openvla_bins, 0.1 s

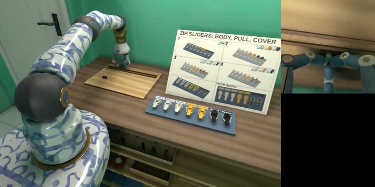R -103 -164 1085, 3 81 58, -68 -41 61, 8, tips 0 -15 133, 9 6 132, -8 6 133. Base. Camera 496, -2 -82 -57

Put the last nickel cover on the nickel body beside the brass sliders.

128 128 128 128 128 128 0 128 128 128 128 128 128 128 128 128 128 128 128
